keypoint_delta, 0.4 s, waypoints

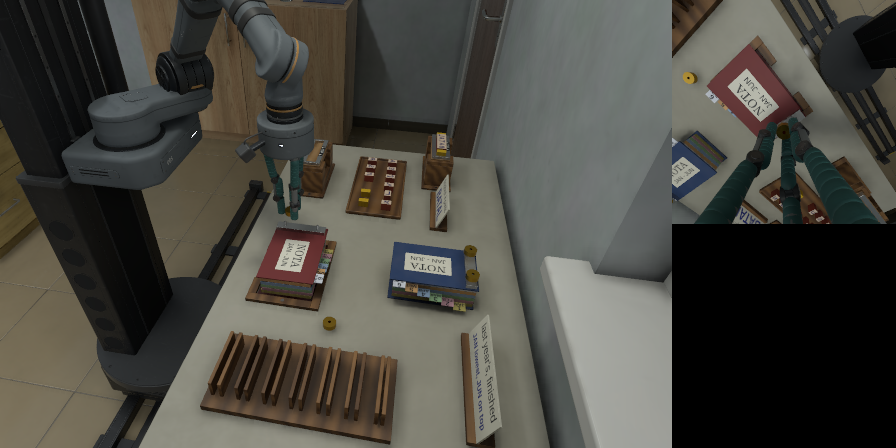R -82 537 729, 1 100 -1, -100 1 10, 23. Base. Camera 655, 1 62 78, 100 -2 0

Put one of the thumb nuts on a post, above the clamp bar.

R486522514490500507506499496 B500500500
